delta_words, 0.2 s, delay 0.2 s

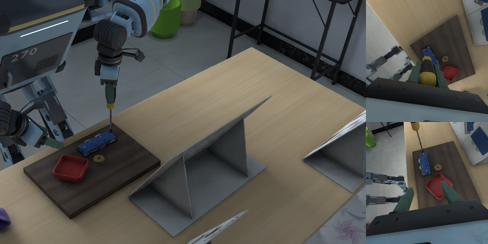R -299 969 1090, 50 71 49, 70 0 -71, 70. L -145 917 1241, 0 100 0, 1 0 -100, 29. Base. Camera 1895, 5 63 78, 100 -8 0

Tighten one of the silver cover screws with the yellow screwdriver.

R right 0 L down 7 cw 1 close 29 B500500500
